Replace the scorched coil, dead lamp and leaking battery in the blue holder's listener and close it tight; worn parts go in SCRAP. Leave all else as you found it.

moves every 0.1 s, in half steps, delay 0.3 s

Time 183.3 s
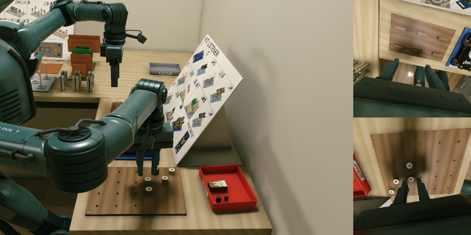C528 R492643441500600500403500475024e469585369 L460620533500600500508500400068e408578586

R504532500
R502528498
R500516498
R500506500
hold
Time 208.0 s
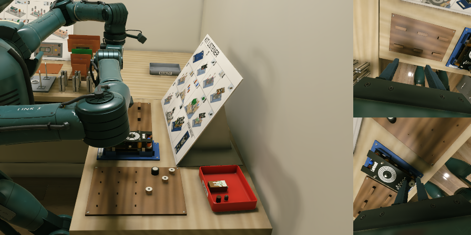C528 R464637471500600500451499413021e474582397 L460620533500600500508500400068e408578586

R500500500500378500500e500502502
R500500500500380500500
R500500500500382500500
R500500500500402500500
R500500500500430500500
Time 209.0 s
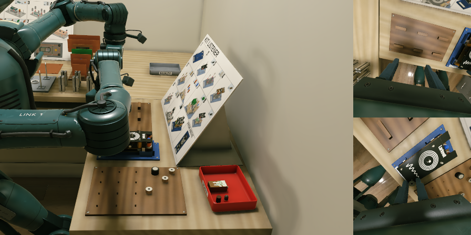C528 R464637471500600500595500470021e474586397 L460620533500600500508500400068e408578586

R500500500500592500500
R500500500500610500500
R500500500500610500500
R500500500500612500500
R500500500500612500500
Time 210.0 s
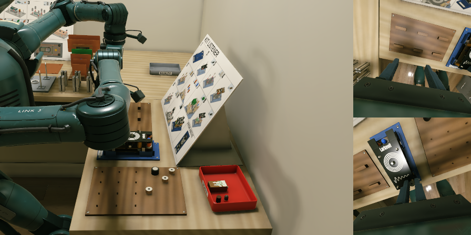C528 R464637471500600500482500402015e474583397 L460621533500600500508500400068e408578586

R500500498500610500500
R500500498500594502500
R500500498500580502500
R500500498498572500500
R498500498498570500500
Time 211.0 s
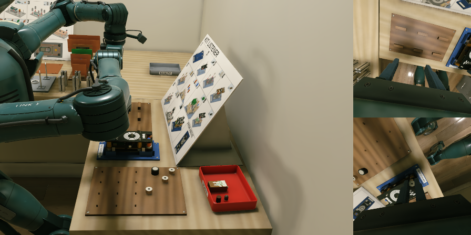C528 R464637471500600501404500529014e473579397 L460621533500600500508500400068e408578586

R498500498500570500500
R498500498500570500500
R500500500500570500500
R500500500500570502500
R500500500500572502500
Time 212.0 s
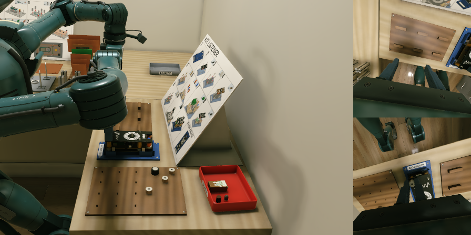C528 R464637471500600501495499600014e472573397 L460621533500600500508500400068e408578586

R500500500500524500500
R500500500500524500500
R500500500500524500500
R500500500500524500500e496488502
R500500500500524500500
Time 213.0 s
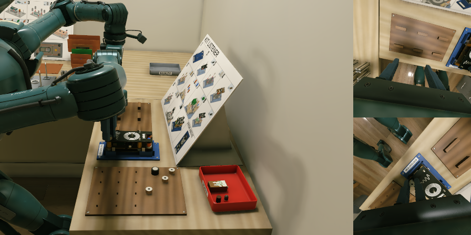C528 R464637471500600500549500587014e471570398 L460620533500600500508500400068e408578586

hold
R500500500500498500510
R500500500500498500508
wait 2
R500492500500494500500
R504470498500474500500
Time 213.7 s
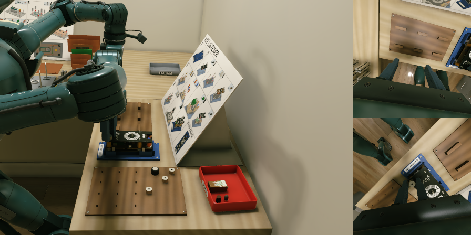C528 R464637471500600500542500591021e471570397 L460620533500600500508500400068e408578586

R516456494500450500500
R540466483500430500500
R567484472500416500503
R585494462500406500500
R591498460500402500500
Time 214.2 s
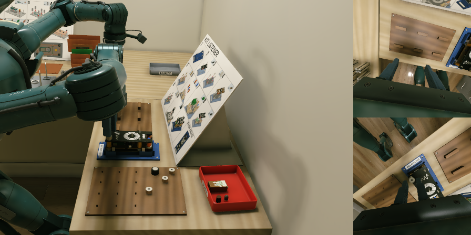C528 R465632471500600500524500597022e471569396 L460620533500600500508500400068e408578586

R593500460500400498500
R591502460500398498500
R591506460500396498500
R585514462500396500500
R569534470500394500500
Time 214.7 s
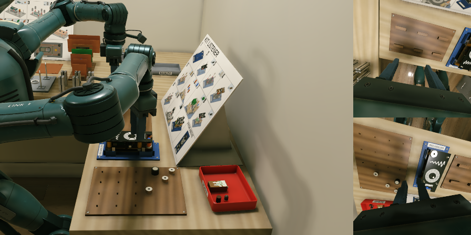C528 R487630462500600500443499582025e472576388 L460620533500600500508500400068e408578586

R549550479502398498500
R526556491502416498500
R512546496500440498500e502520500
R502526500500468498500e502508502
R500508500e500496500
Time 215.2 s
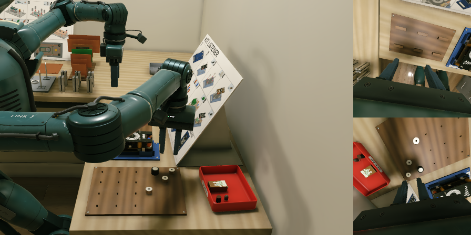C528 R506636453499600500400499502025e473584386 L460621533500600500508500400068e408578586

Re500498500
hold
hold
R500514498
R502530498
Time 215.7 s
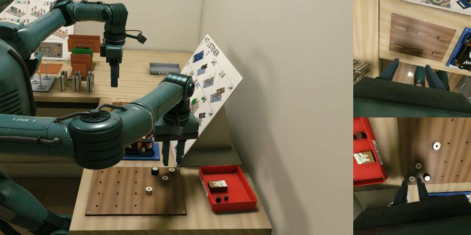C528 R508643452500600500403500474025e473586386 L460621533500600500508500400068e408578586

R502534498
R500528500
R498518502
R500506500
R500500500
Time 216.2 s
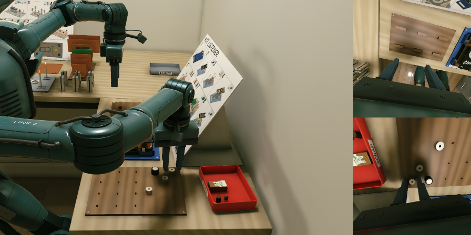C528 R508647452499600500403500475025e473588385 L460620533500600500508500400068e408578586

hold
R500500500500500500486
hold
hold
hold
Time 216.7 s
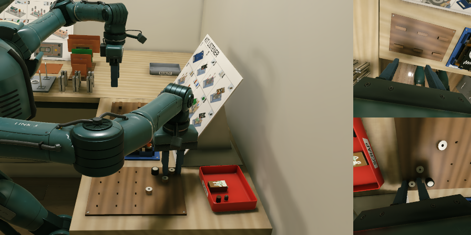C528 R508650452500600501403500475024e473590385 L460620533500600500508500400068e408578586

R500496500500496500500
R500474500500480500495
R500450502500460500504
R494432508500430500500
R488430516498406500500
R477438527498396500500
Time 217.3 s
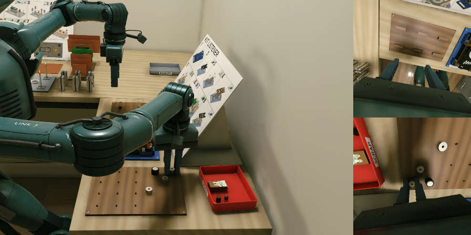C528 R508648452499600500405500469015e473589385 L460621533500600500508500400068e408578586

R469454541500392500500
R457474557500392500500
R448488567500392500500
R442498573500392500500
R442502575500392500500
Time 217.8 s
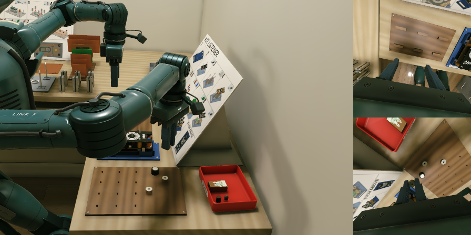C528 R504632458500600500458499409015e473582390 L460620533500600500508500400068e408578586

R442504575500394500500
R448506567502400500500
R465518545502416500500
R483528524500438500500
R496522508500466500500
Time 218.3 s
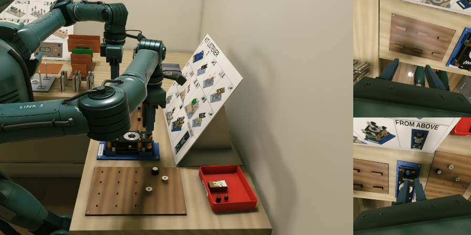C528 R489630477500600499553499415015e474582404 L460620533500600500508500400068e408578586

R500508502500488500500
hold
hold
R500510500
R500520500500508500500
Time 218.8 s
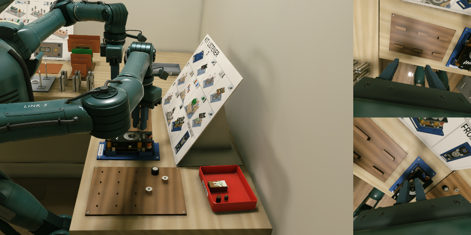C528 R484635483500600499586500449015e473585410 L460620533500600500508500400068e408578586

R500516500500550500500
R500506500500594500500
R498502500500616500500e500492500
R498502500500622500500
R498502500500622500500
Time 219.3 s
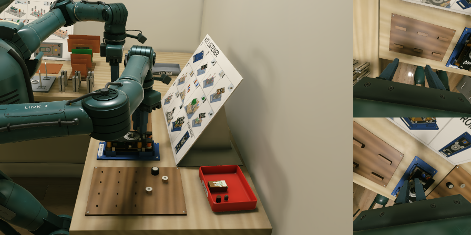C528 R484637483500600499571499430015e473586410 L460620533500600500508500400068e408578586

R498502500500622502500
R498502500500622502500
R498502500500622502500
R498502500500622500500
R498502500500622500500e498488498 L500500500
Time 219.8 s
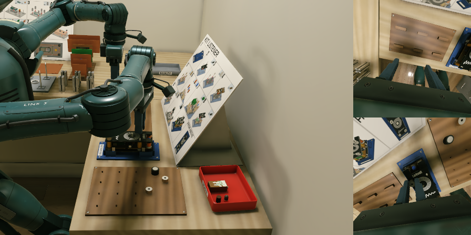C528 R484637483500600499469499405015e473584410 L460621533500600500508500400068e408578586

R498502500500622502500
R498502500500620502500
R498502500500620500500
R498502500500622500500
R498502500500622502500
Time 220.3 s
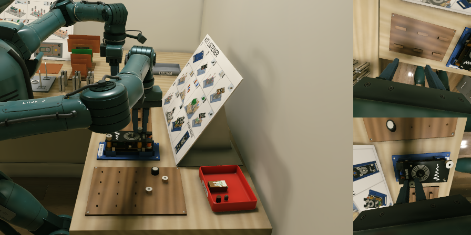C528 R484637483500600500401500486015e473582409 L460621533500600500508500400068e408579586

R498502500500622502500
R498502500500622502500
R498502500500622502500
R498502500500620502500
R498502500500622500500
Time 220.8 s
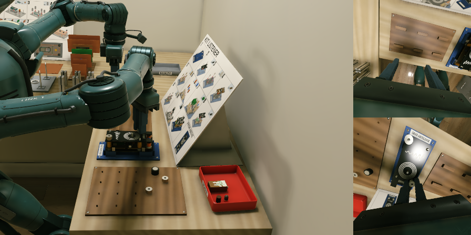C528 R484637483500600500444500583015e473580409 L460621533500600500508500400068e408578586

R498502500500622500500
R498502500500622502500e496482504
R498502500500622502500
R498502500500616502500
R498502500500594502500
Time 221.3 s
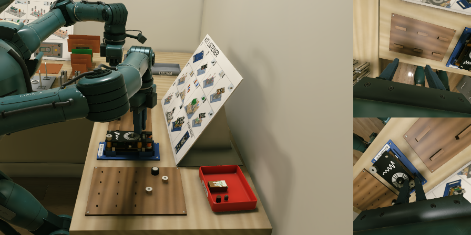C528 R484637483501600500540499592015e472576409 L460621533500600500508500400068e408578586

R498502500500566500500
R498502500500534500500
hold
R498502500500502500500
hold
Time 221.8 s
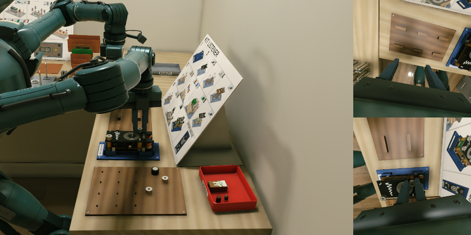C528 R484637483501600500597499524015e471572410 L460621533500600500508500400068e408578586

hold
R500500500500500500500
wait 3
R500500500500448500510
R498500500500398500506
R500500500500378500500
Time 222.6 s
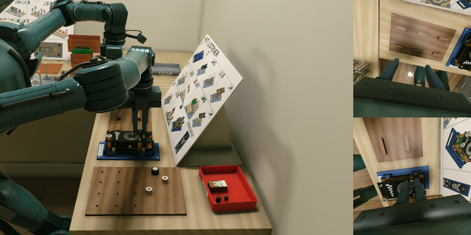C528 R484637483501600500598499518015e471572410 L460621533500600500508500400068e408578586

R500500500500378500500
R502502500500378500500
R500500500500378500500
R500500500500378498500
R500500500500378498500
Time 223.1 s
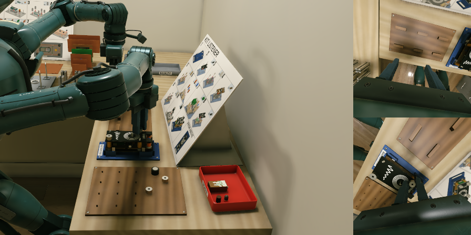C528 R484637483500600500545499589021e472576409 L460621533500600500508500400068e408578586

R500502500500378500500
R500500500500378500500
R500500500502378500500
R500500500500378500500
R500500500500378500500
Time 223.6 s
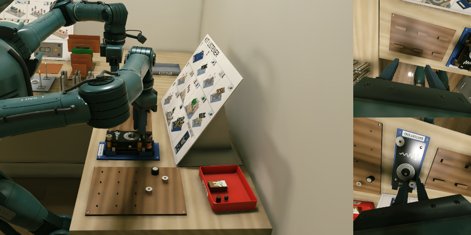C528 R484637483500600500440500580021e473580409 L460621533500600500508500400068e408578586

R500500500500378498500
R500500500500380498500
R500500500500378500500
R500500500500378500500
R500500500500378500500
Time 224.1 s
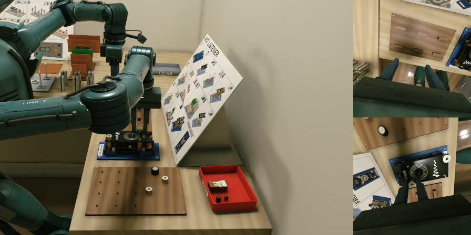C528 R484637483500600500402500481021e473582409 L460621533500600500508500400068e408578586

R500500500500378500500
R500500500500378500500
R500500500500380500500
R500500500500378500500
R500500500500378500500
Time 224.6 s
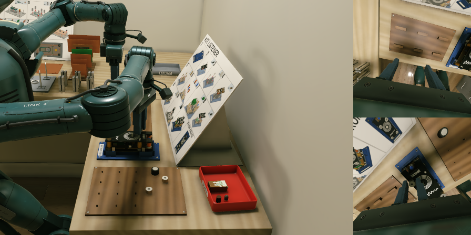C528 R484637483500600500475499403021e473585409 L460621533500600500508500400068e408578586

R500500500500382500500
R500500500500402500500
R500500500500438500490
R500500500500512500500
R500500500500582500500
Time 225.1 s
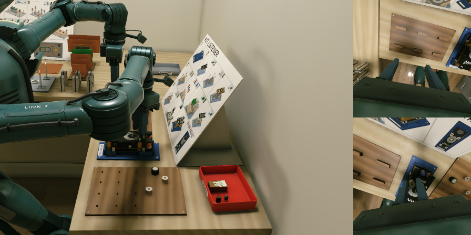C528 R484637483500600499567500426021e473586409 L460621533500600500508500400068e408578586

R500500500500616500500
R500500500500622500500
R500500500500622500495e498486498
R500500500500620500504
R500500500500622502500
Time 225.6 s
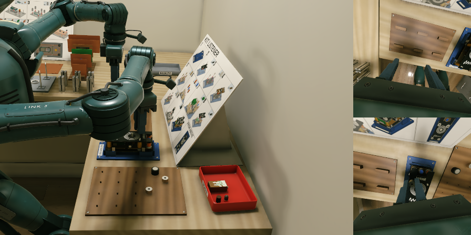C528 R484637483500600500537500407015e473586409 L460621533500600500508500400068e408578586

R500500500500622502500
R500500500500622500500
R500500500500622500500
R500500500500622500500
R498500500500622502500
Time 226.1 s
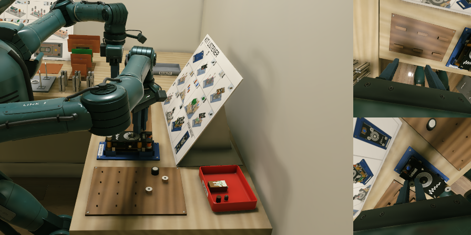C528 R484637483499600500442500419015e473584409 L460620533500600500508500400068e408579586

R498500500500622502500
R498500500498622502500
R498500500498622502500
R498500500500620500500
R498500500500620500500
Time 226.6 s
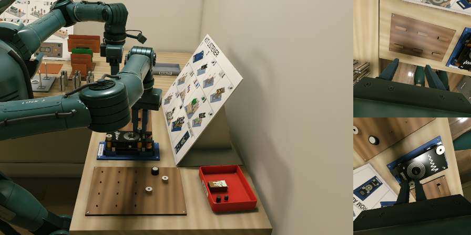C528 R484637483500600501404500528015e473581409 L460621533500600500508500400068e408579586

R498500500500622502500
R500500500500622502500
R500500500500622500500
R500500500500622500500
R500500500500622500500
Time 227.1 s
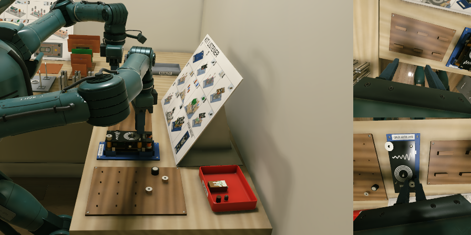C528 R484637483500600500482500598014e472579409 L460621533500600500508500400068e408579586

R500500500500622502500
R500500500500618502500
R500500500500598500500
R500500500500564500510
R500500500500488500507
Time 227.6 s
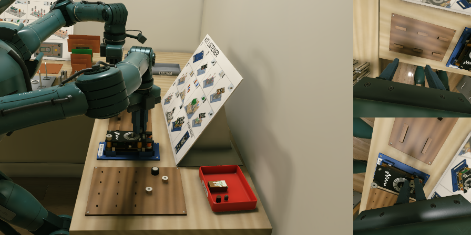C528 R484638483500600500580500559014e472575410 L460621533500600500508500400068e408579586

R500500500500418500500
R500500500500384500500
R500500500500378498500
R500500500500378498500
R500500500500380500500
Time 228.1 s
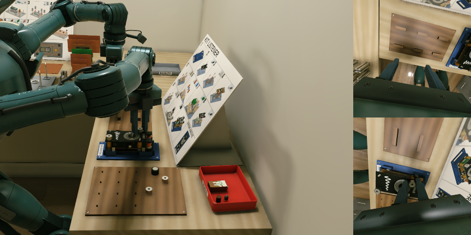C528 R484637483500600500579500561021e471574410 L460621533500600500508500400068e408579586

R500500500500378500500
R500500500500378500500
R500500498500378498500
R500500500500380498500
R500500500500378500500
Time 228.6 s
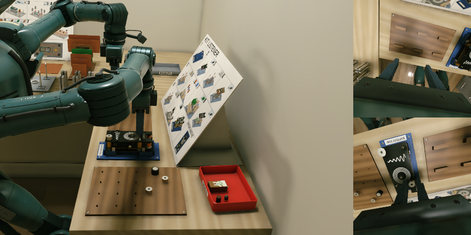C528 R484637483500600500480500598021e472579409 L460621533500600500508500400068e408579586

R500500500500378500500
R500500500500378500500
R500500500500378500500
R500500500500378500500
R500500500500378500500e500500500
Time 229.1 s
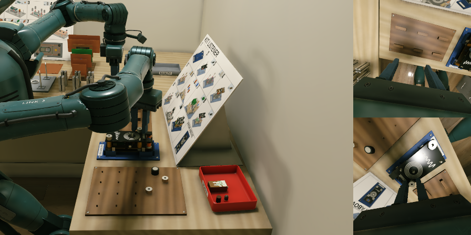C528 R484637483500600500403500525021e473582409 L460621533500600500508500400068e408579586

R500502500500380500500
R500500500500380500500
R500500500500378500500
R500500500500378500500
R500500500500378500500
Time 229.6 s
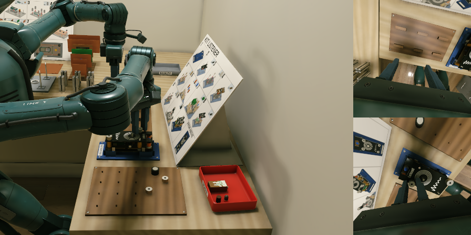C528 R484638483500600499435499424021e473583409 L460621533500600500508500400068e408579586

R500500500500378500500
R500500500500378500500
R500500500500382500500
R500500500500404500500
R500500500500430500500
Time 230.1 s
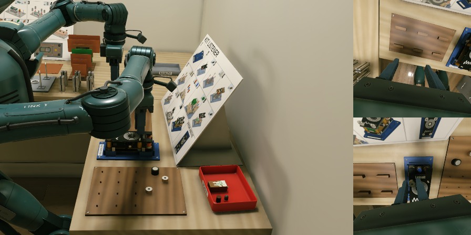C528 R484637483500600499530499404021e473585410 L460621533500600500508500400068e408579586

R500500500500462500500
hold
hold
R500500500500550500490
R500500500500600500500
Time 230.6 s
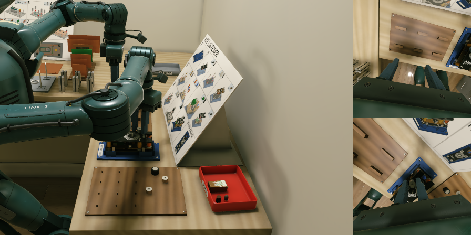C528 R484637483500600499588500452021e473586410 L460621533500600500508500400068e408579586

R500500500500620500500
R500500500500620500500
R500500500500622500500
R500500500500622500495
R500500500500622500500
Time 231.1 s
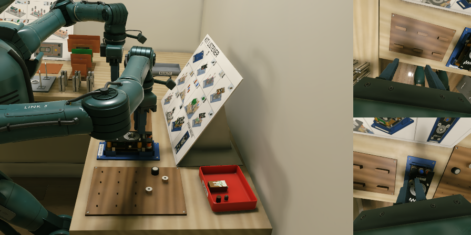C528 R484638483500600499538499407015e473586410 L460621533500600500508500400068e408579586

R500500500500622500500
R500500500500622502500
R500500500500622502500
R500500500500622500500e498482496
R498500500500622500500
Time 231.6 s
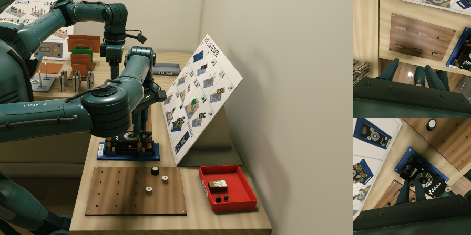C528 R484638483500600500442500418015e473584409 L460621533500600500508500400068e408579586

R498500500500622500500
R498500500500622502500
R498500500500622502500
R498500500500622502500
R498500500500620500500
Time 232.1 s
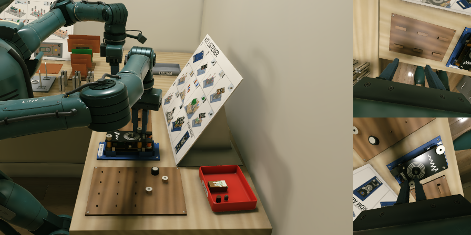C528 R484638483500600501404500528015e473581409 L460621533500600500508500400068e408578586

R498500500500620502500
R498500500500620502500
R498500500500622502500
R498500500500622500500
R498500500500622502500
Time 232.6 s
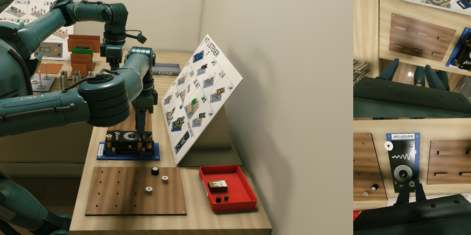C528 R484638483500600501472499596015e473579409 L460621533500600500508500400068e408578586

R498500500500622502500
R498500500500618502500
R498500500500596502500
R498500500500562500510
R498498500498488500507
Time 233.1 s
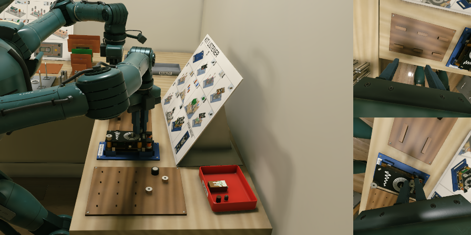C528 R484638483501600500581499559015e472575409 L460621533500600500508500400068e408578586

R500498500500420500500
R502500500500386500500
R502502500500378500500
R500500502500378500500
R500500500500378500500
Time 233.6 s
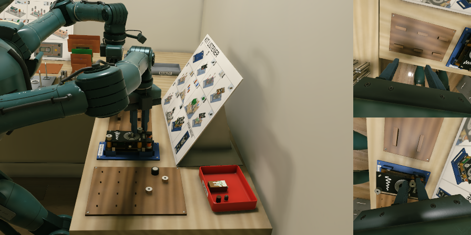C528 R484637483501600500579499561022e472574410 L460621533500600500508500400068e408578586

R500500500500378498500
R500500500500378498500
R500500500500380500500
R500500500500378500500
R500500500500378500500
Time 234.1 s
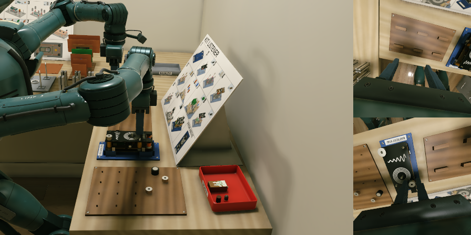C528 R484638483500600500480500598022e473579409 L460621533500600500508500400068e408578586

R500500498500378500500
R500500500502378500500
R500500500502378500500
R500500500500380498500
R500500500500378498500
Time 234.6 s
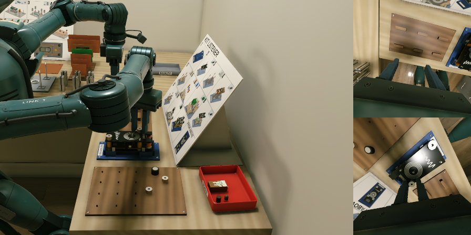C528 R484637483499600500403499525022e473582409 L460621533500600500508500400068e408578586

R500500500500378500500
R500500500500378500500
R500500500500378500500
R500500500500378500500
R500500500500380500500
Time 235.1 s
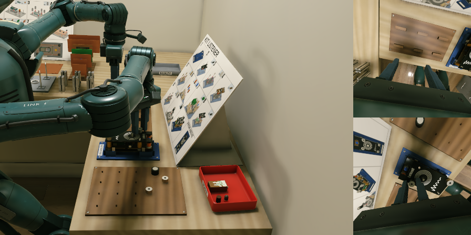C528 R484637483499600500435500424022e473584409 L460621533500600500508500400068e408578586

R500502500500380500500
R500500500500378498500
R500500500500382498500
R500500500500404500500
R500500500500438500489
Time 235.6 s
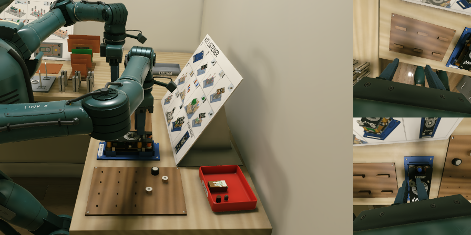C528 R484638483500600499540500408022e473586409 L460621533500600500508500400068e408578586

R500500500500512500500
R500500500500582500500
R500500500500614502500
R500500500500620502500
R500500500500622500495e498486498
